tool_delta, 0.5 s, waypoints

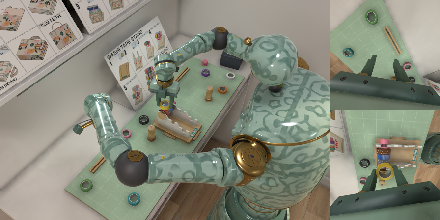R 5 896 873, 2 100 0, 96 -1 -29, 44. L -211 898 663, 1 100 0, -21 1 98, 48. Base. Camera 1048, 0 73 68, 100 0 0

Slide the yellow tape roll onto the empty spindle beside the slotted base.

R434463517501499484490 L534482508500501495500 B500500500
